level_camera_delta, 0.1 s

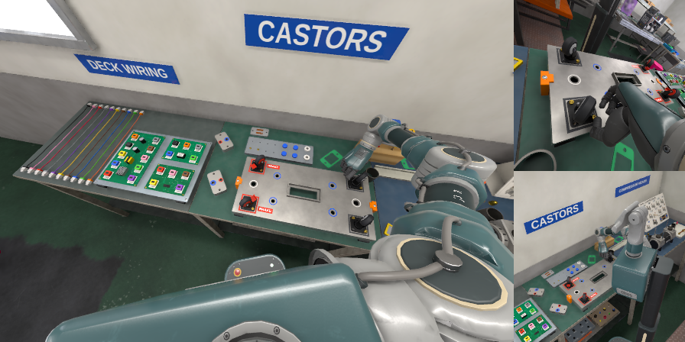R 404 651 345, 6 99 -16, -76 -6 -65, 10, tips 18 29 106, 18 64 108, 6 44 74, -10 40 66, -21 39 59. Base. Head -10 60. Camera 718, 0 87 50, 100 0 0

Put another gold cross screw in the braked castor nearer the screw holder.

R496467502500502500499t500501500i500500500m500500500r500500500l500500500 B500500500 E501500
